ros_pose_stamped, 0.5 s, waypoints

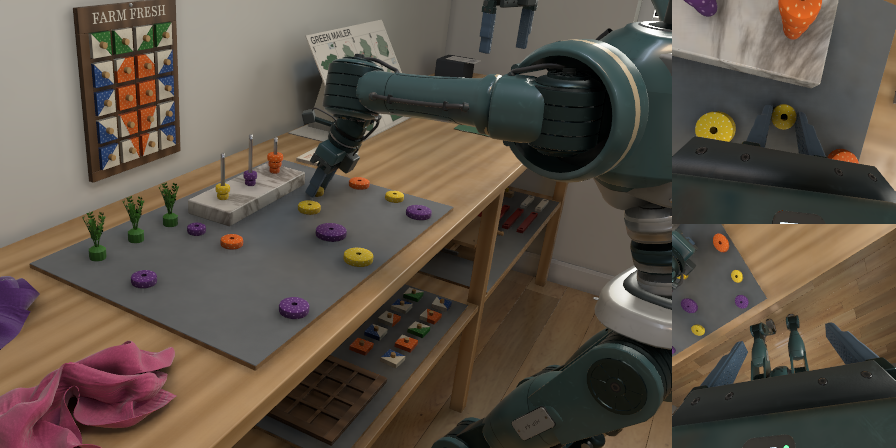R 396 -130 1143, 0 0 -100, 0 -100 0, 110. L 620 134 826, 40 14 -91, 32 -95 0, 33. Base. Camera -383 1031 1366, 66 -63 -42, -67 -74 6
right_pose: {position: {x: 0.3956, y: -0.1301, z: 1.1429}, orientation: {x: -1.000, y: 0.000, z: 0.000, w: 0.000}}
right_gripper: {position: 0.1100}
left_pose: {position: {x: 0.6200, y: 0.1338, z: 0.8258}, orientation: {x: -0.963, y: -0.160, z: -0.213, w: 0.037}}
left_gripper: {position: 0.0329}
base: {forward: 0.0000, left: 0.0000, turn_left: 0.000}

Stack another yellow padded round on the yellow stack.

left_pose: {position: {x: 0.6239, y: 0.1624, z: 0.8945}, orientation: {x: -0.963, y: -0.160, z: -0.212, w: 0.037}}
left_gripper: {position: 0.0004}
base: {forward: -0.0001, left: -0.0001, turn_left: 0.000}
